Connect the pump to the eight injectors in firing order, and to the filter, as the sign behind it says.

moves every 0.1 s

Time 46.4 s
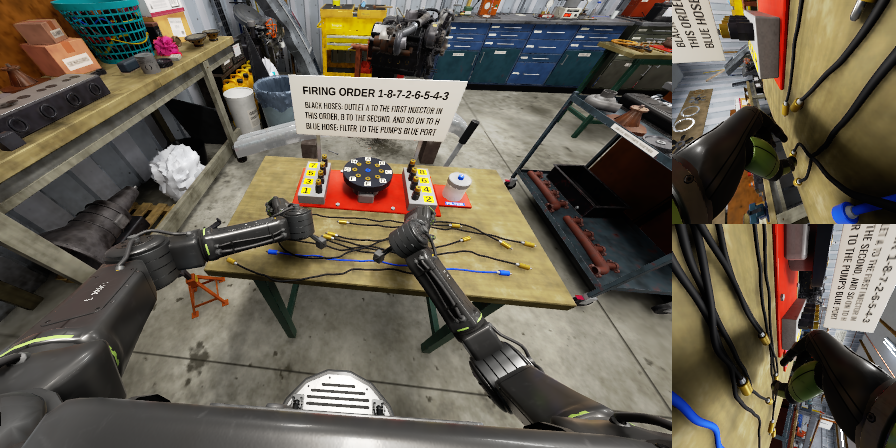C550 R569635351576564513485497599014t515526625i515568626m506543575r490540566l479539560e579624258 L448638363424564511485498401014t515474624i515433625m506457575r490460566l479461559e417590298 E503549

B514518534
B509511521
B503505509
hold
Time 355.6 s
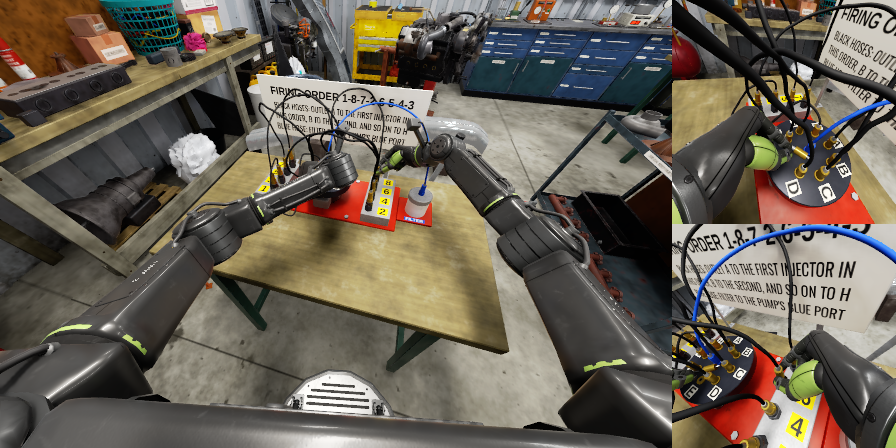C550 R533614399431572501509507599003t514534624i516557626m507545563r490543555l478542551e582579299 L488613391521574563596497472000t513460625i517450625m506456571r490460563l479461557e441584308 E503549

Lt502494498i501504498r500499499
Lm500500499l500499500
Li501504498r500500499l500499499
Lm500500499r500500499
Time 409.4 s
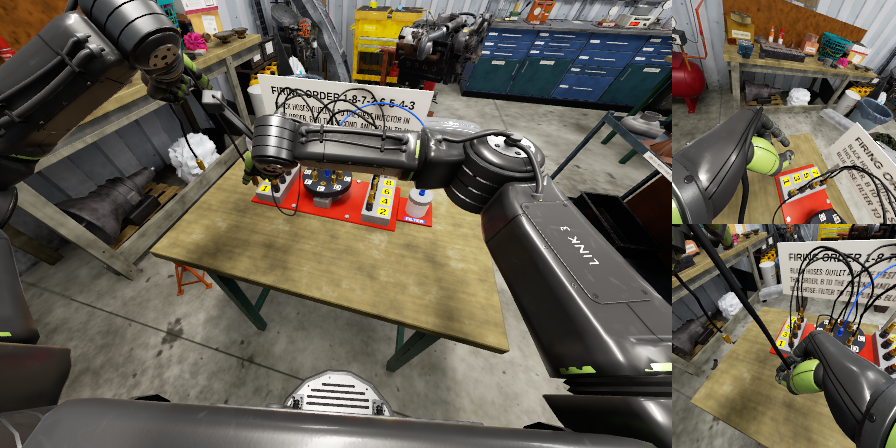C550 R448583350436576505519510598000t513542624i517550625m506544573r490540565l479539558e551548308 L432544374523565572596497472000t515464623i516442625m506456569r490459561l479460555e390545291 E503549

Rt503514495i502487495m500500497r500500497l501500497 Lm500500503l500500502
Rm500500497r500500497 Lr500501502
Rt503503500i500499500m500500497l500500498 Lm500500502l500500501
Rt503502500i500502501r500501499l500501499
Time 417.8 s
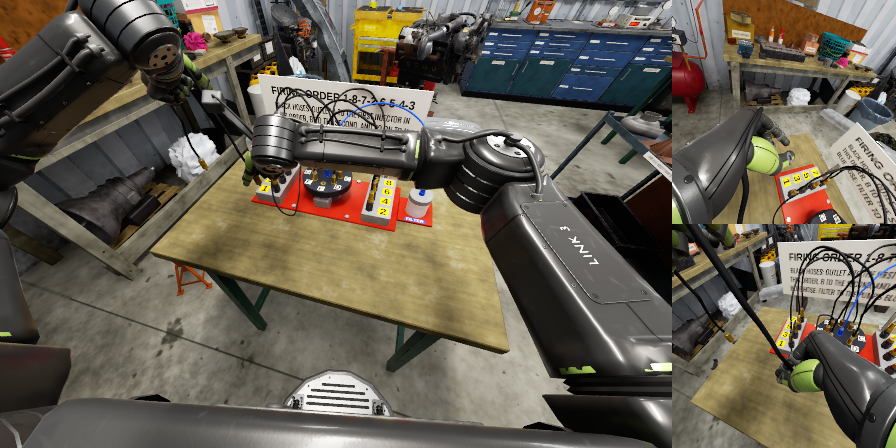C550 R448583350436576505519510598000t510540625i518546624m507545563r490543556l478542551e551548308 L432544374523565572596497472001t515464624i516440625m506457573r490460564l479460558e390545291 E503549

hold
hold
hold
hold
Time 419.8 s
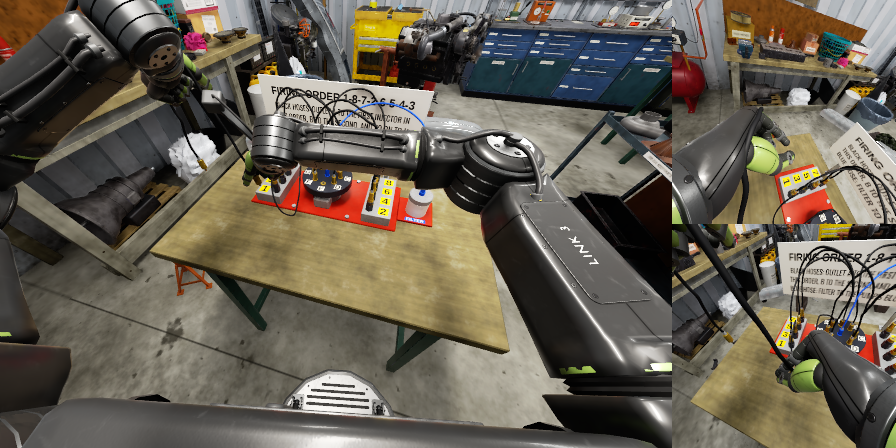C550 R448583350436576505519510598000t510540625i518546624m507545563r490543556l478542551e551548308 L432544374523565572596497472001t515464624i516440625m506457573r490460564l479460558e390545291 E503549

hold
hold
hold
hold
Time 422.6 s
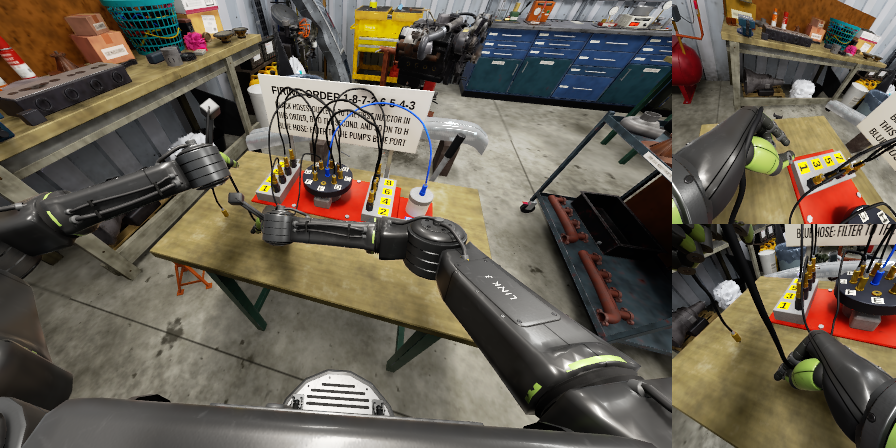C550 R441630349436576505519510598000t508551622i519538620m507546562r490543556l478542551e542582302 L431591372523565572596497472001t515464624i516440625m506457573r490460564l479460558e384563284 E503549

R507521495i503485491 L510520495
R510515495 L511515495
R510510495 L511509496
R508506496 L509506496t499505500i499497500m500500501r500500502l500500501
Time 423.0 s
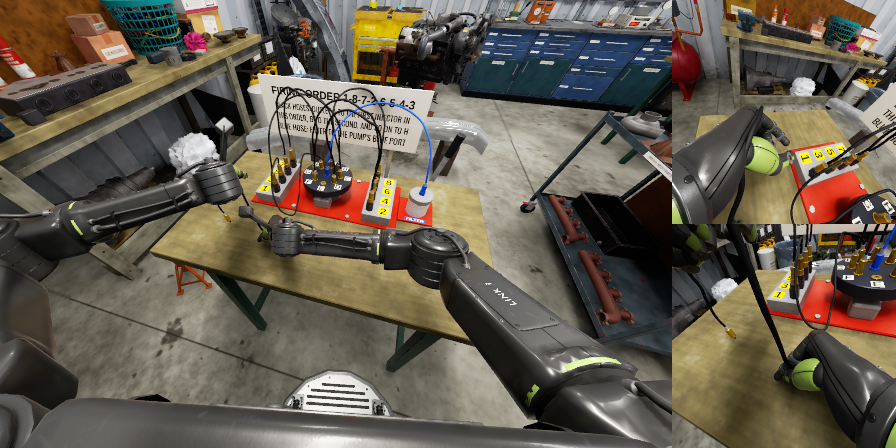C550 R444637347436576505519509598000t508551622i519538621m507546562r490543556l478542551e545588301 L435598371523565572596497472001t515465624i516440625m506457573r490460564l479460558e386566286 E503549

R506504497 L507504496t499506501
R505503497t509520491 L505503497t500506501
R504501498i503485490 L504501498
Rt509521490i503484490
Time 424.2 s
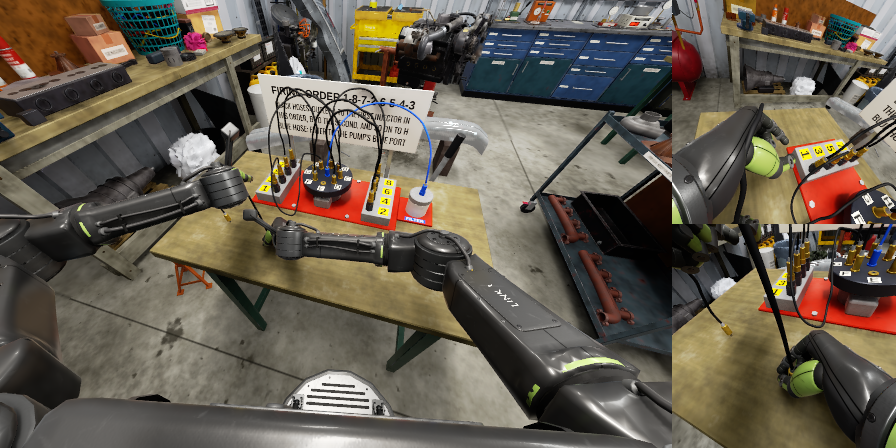C550 R446638347436576505519510598000t509540623i517551623m507543569r490541561l478539556e547589300 L437599370523565572596497472008t515470624i515438625m507456574r490460566l479460559e387568287 E503549

Rt506483501i498519502m500500503r500499505l500500502 Lt500499500
Rt501491500m500500502r500500502
Rm500500502
Rr500500501l501500502
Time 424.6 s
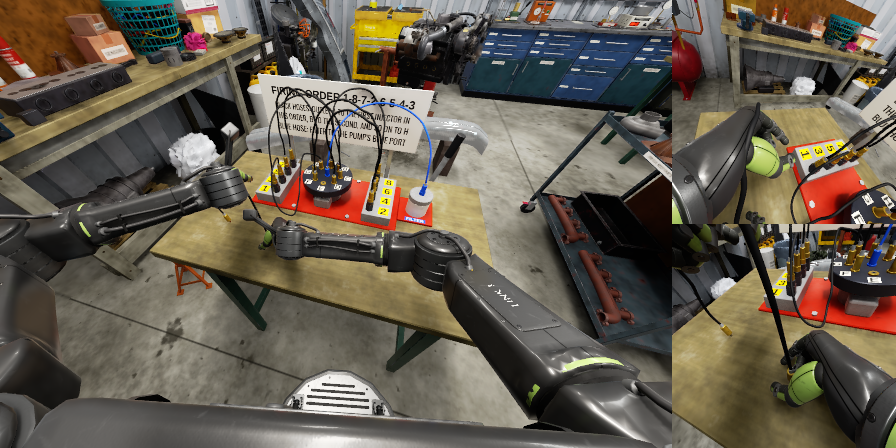C550 R446638347436576505519509598018t515523624i515570625m507543573r490541566l478539558e547589300 L437599370523565572596497472007t515469624i515438625m507456574r490460566l479460559e387568287 E503549

hold
R502498498
R504497498
R506497498
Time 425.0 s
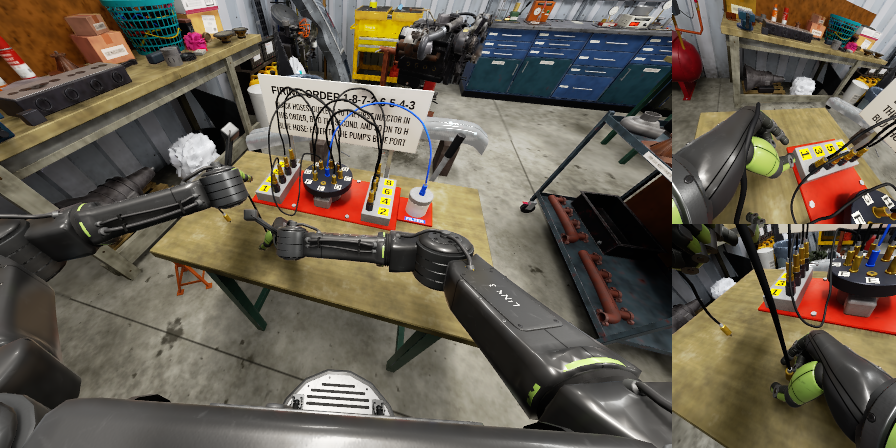C550 R447638346436576505519509598019t515523624i515570625m507543574r490540566l479539559e547589300 L437599370523565572596497472007t515469624i515438625m507456574r490460566l479460559e387568287 E503549

R508496497
R511495497
R513494497e512496502
R513494496e512496502
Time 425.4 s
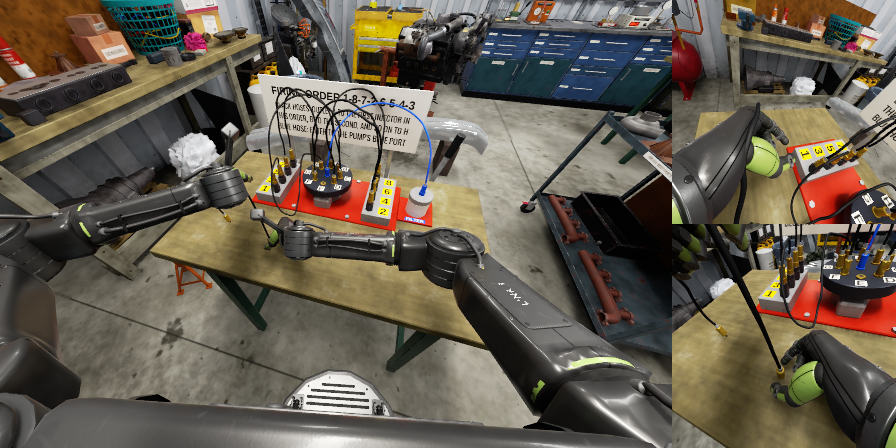C550 R451636346436576505519509598019t515523624i515570625m507543574r490540566l479539559e552589301 L437599370523565572596497472007t515469624i515438625m507456574r490460566l479460559e387568287 E503549

R512494496e512496502
R511495496
R510496496
R507497498
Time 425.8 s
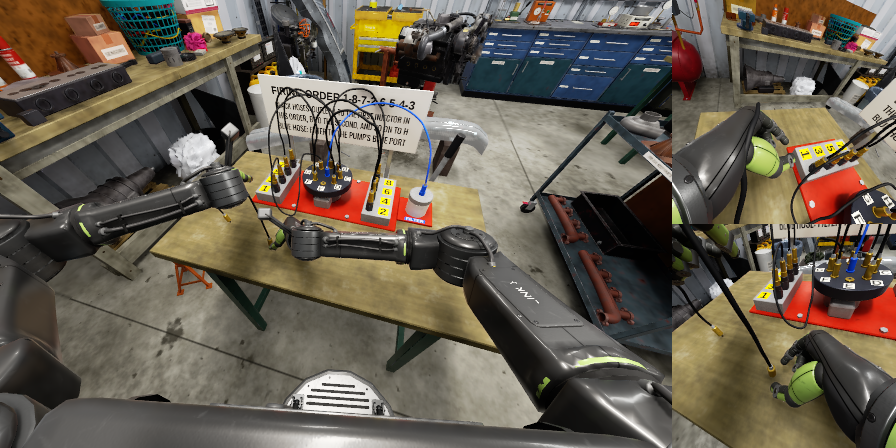C550 R455635344436576505519509598019t515523624i515570625m507543574r490540566l479539559e557587301 L437599370523565572596497472007t515469624i515438625m507456574r490460566l479460559e387568287 E503549

R504498498
hold
R501499499
hold
R499499500t500504500i499496500
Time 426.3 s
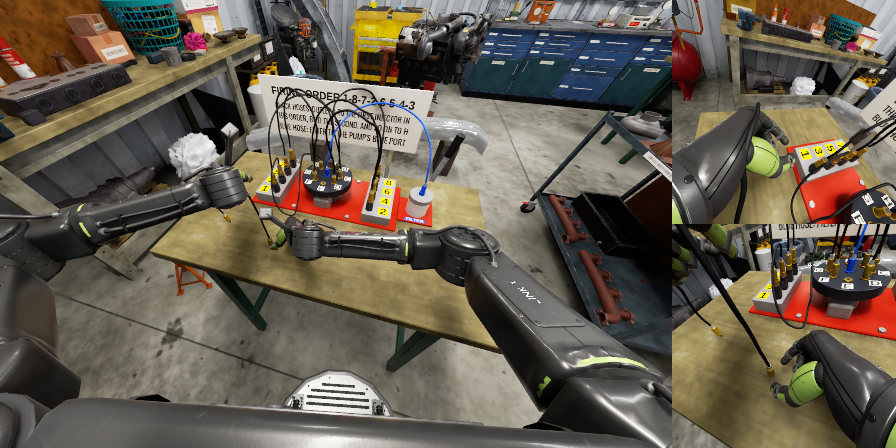C550 R456635344436576505519509598019t515523624i515570625m507543574r490540566l479539559e557587301 L437599370523565572596497472007t515469624i515438625m507456574r490460566l479460559e387568287 E503549

R497502501501500501500
R494504502501500502500t500504500i500496500
R492506502501499502500t500499500i501500500 Lt499500501
R492505502502499502500t500504499i501496499m500500499r500500499
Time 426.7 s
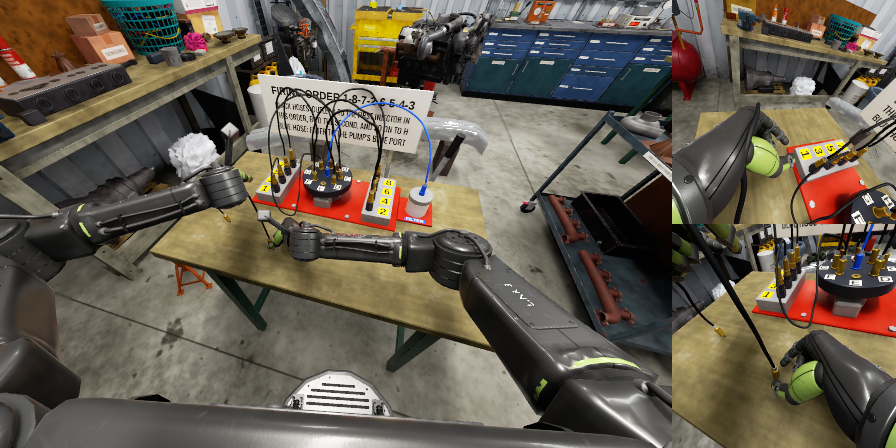C550 R452637346434575506518509598014t515526624i515567625m507543574r490540566l479539559e555589301 L437599370523565572596497472007t515469625i515438625m507456574r490460566l479460559e387568287 E503549

R495504502502500502500t500502500i500498500m499500500r500499500
R496503502i500497500r500500499
R497502501501500501500t501505499i501494499m500500498r500500498l500500498 Lt501500499
R498500500t500500501i499500500m500500501r500501500l500500501
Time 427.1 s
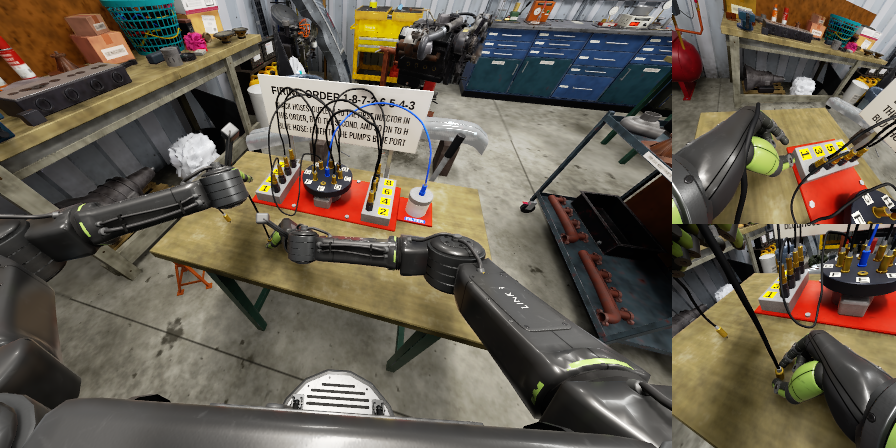C550 R451639347433574507518507598009t515529624i516564625m506543573r490540565l479539559e553591300 L437599370523565572596497472007t515469625i515438625m507456574r490460566l479460559e387568287 E503549

Rt500503500i500498500m500500501l501500500
Rt500498501i499503501r500500501l500500501
Rt500499500
hold
R502499499
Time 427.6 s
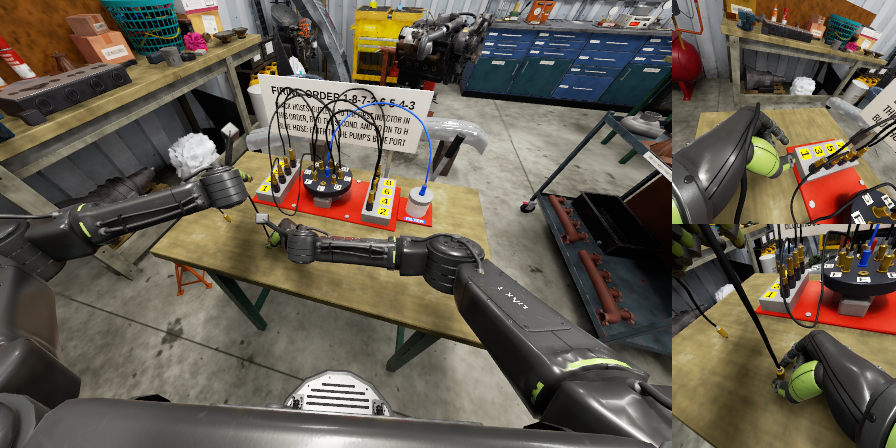C550 R450639347433574507518507598009t515529624i515564625m506543574r490540566l478539559e553591300 L437599370523565572596497472007t515469624i515438625m507456574r490460566l479460559e387568287 E503549

hold
R502499499t500505500i500495500
R502499499
Ri500495500
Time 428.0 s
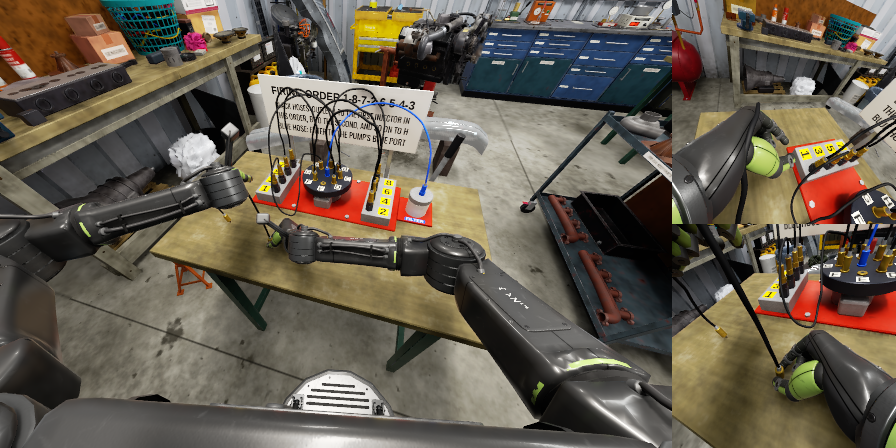C550 R451639347433574507518507598004t515533624i515561626m506543574r490540566l478539559e553591300 L437599370523565572596497472007t515469624i515438625m507456574r490460566l479460559e387568287 E503549

Rt500504500i501495500
Rt500501499i500497499
Rt500506498i501493497m500500499r500500499l501500499
Rt501511496i502489495m500500497r500500497l501500497
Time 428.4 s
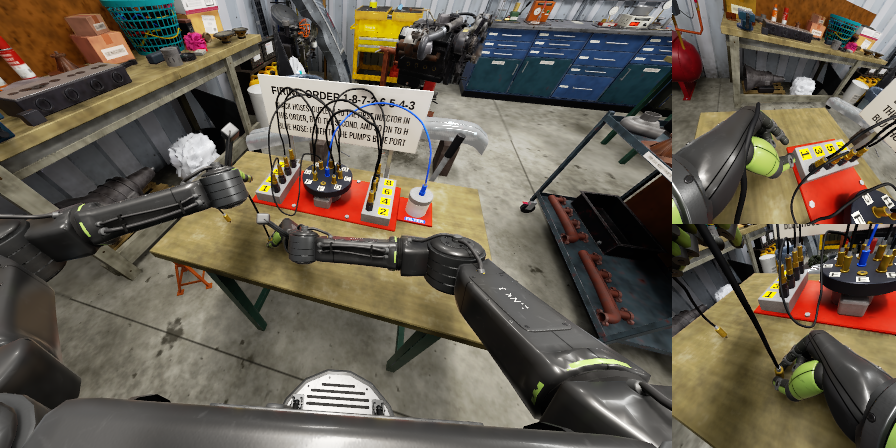C550 R451639347433574507518507598003t515533624i516559625m506543574r490540566l478539559e553591300 L437599370523565572596497472007t515469624i515438625m507456574r490460566l479460559e387568287 E503549

Rt501513496i502489496
Rm500500497r500500497
Rm500500497r500500497l501501498
Rm500500497l501501498
Rm500500497r500500497l500501498
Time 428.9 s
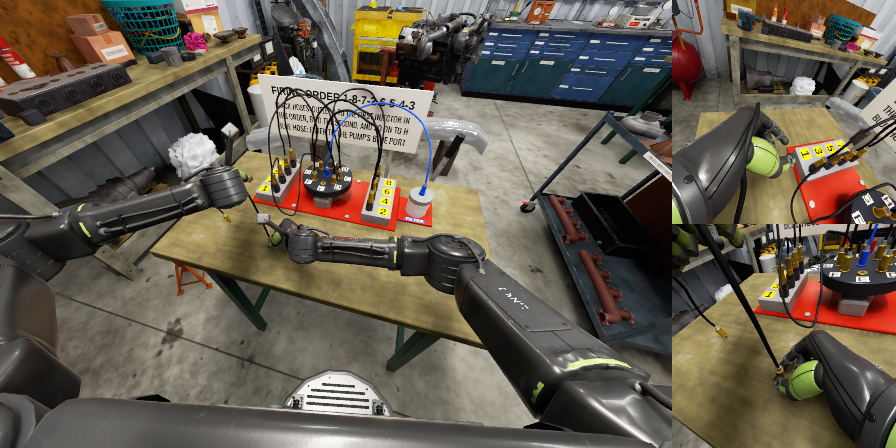C550 R451639347433574507518507598002t515534624i516559625m506544569r490540561l479540555e553591300 L437599370523565572596497472007t515469624i515438625m507456574r490460566l479460559e387568287 E503549

hold
R503498498t503518494i503483494m500500497r500501497l500500498
R508496498t504526489i505474488m500500497l500501498 L503499498
R513495497501500500500t504527488m500500497r500501498e512496502 L505500496
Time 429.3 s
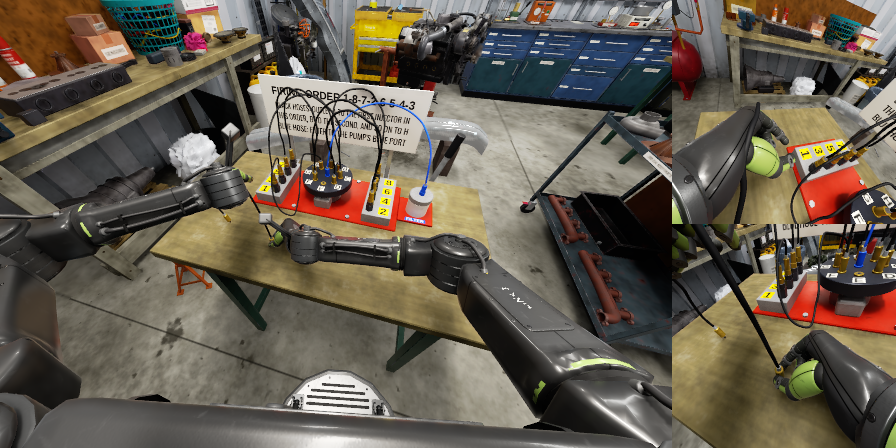C550 R453638347433574507518507598001t515535624i516558625m506544566r490541558l479541553e555591300 L437600370523565572596496472007t515469624i515438625m507456574r490460566l479460559e387568287 E503549

R518493496501500499500t504527488i505473487m500500497r500501498l500501498 L507500495
R524492495502500498500m500501498 L509500495
R528491494502501498500m500501498 L510501494
R530489493502501498500r499501499e526493500 L510502493
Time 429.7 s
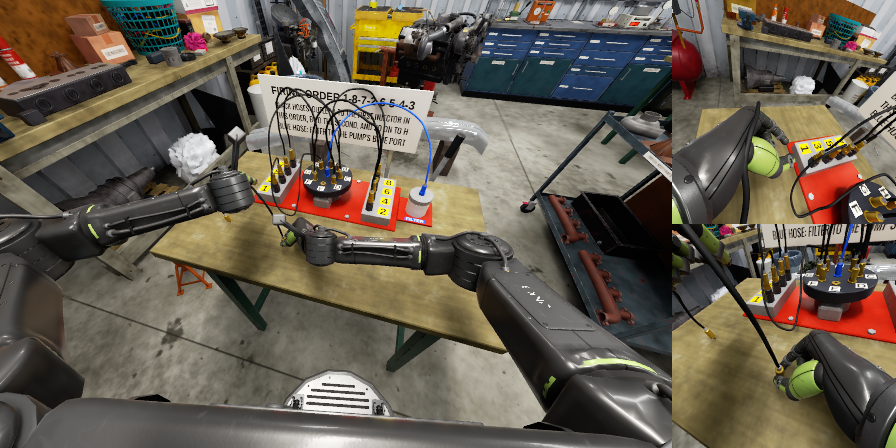C550 R462636345434575509519504598001t515535624i516558625m506545563r490542557l478541551e564590300 L440600368523565572596497472007t515469624i515438625m507456574r490460566l479460559e389569288 E503549

R530488493502500497500e527490500 L511502493
R530488493501500497500e527490499 L511502493
R530488493501500498500e526490498 L511503493
R530486494501500497500 L511504493
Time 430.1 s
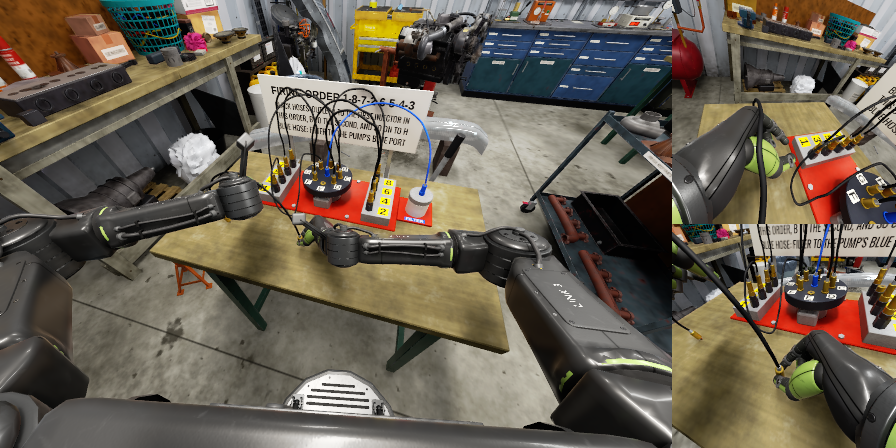C550 R474631343437577512519501598001t515535624i516558625m506545563r490542556l478542551e576585299 L444602366523565572596497472007t515469624i515438625m507456574r490460566l479460559e391570290 E503549

R529485494501500497500 L511504493
R529484495500500497500 L511505492
R528483495500500496500 L511506493
R527482495499500496500e521481497 L511506493e507503506
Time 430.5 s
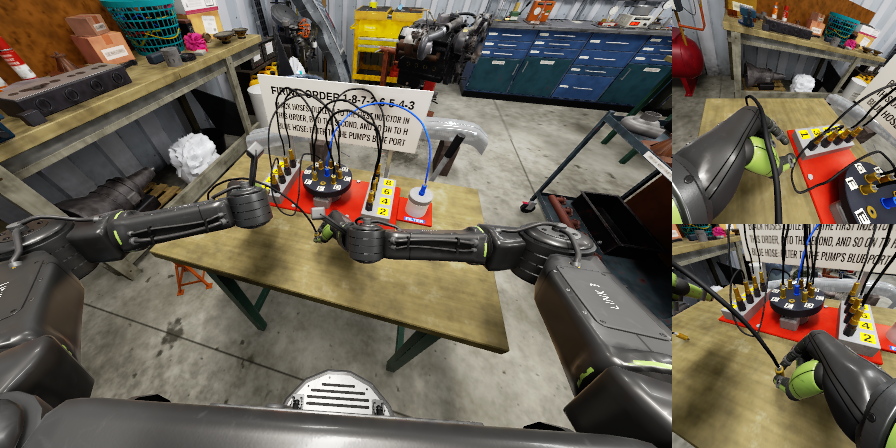C550 R488624341442581512520499598001t515536623i516558625m506545563r490542556l478542551e586580298 L449605363523565572596497472007t515469624i515438625m507456574r490460566l479460559e393573292 E503549

R527481495499500496500e521478497 L512507493e508503506
R526481495498500495500 L512508493e508505505
R526481495498500494500 L512510492
R525480496497500492500 L512510492
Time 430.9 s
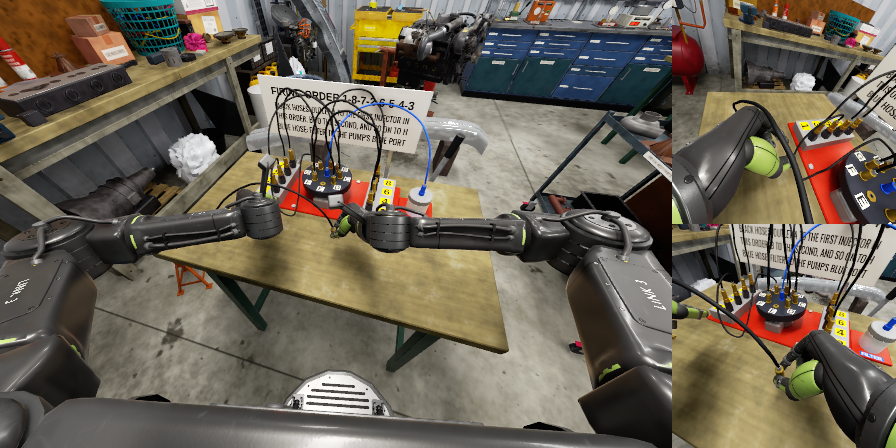C550 R500616339449585510520500598001t515536623i516558625m506545563r490542556l478542551e595571296 L454610360523565572596497472007t515469624i515438625m507456574r490460566l479460559e396575294 E503549

R524480496497500490500 L513511493e510515503
R521481497497499490500 L512512493e511522500
R518485497497499489500 L511512494e510523498
R515487498497500489500 L510510495e510520498
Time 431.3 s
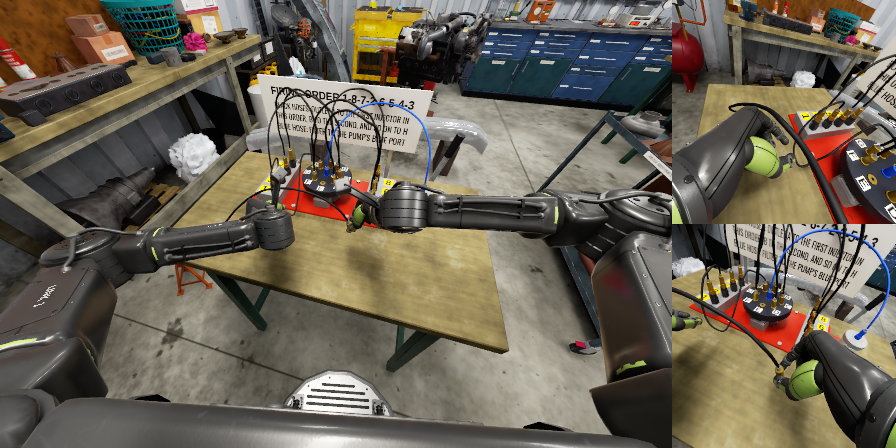C550 R509609338463593506519501598001t515536623i516558625m506545563r490542556l478542551e598561295 L459615358523565572596497472007t515469624i515438625m507456574r490460566l479460559e400583294 E503549

R511490498496500489500 L509509495e509516498
R509491498496500489500 L508510495e508514498
R509492498497500489500 L508509496e508513498
R508493498498500489500 L507508496e508513498
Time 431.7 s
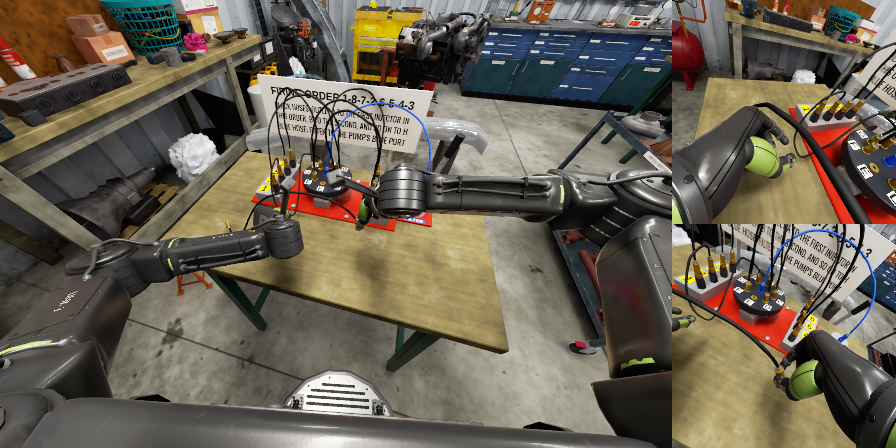C550 R514606338478598501520503598001t515536623i516558625m506545563r490542556l478542551e596555297 L463619356523565572596497472007t515469624i515438625m507456574r490460566l479460559e404589293 E503549

R506494499498500490500 L507507496e507512498
R505495499498500492500 L505506496e506511497
R504496499498500493500 L505504497e505510497
R504497499498500494500 L504504498e505509497
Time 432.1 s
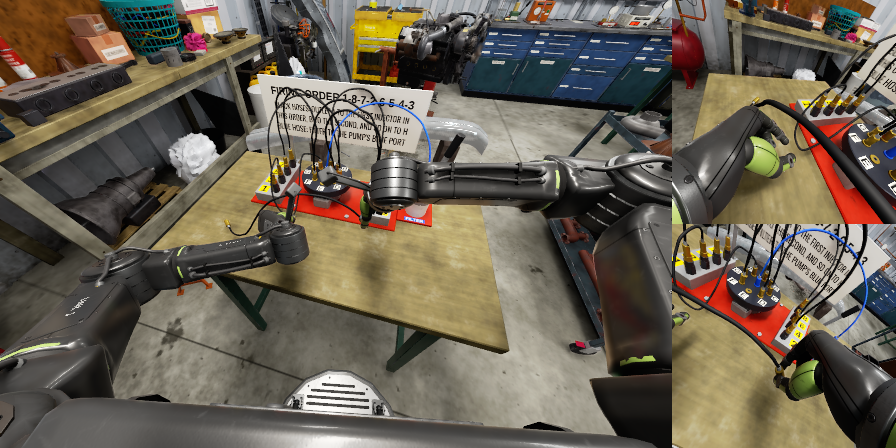C550 R516604338490600498520504598001t515536623i516558625m506545563r490542556l478542551e593550299 L465622355524565572596497472007t515469624i515438625m507456574r490460566l479460559e406594292 E503549

R503497499499500496500 L503503498e504508496
R502497499499500497500 L502502498e504508496
R502498498499500497500 L502501498e503508496
Le503506497
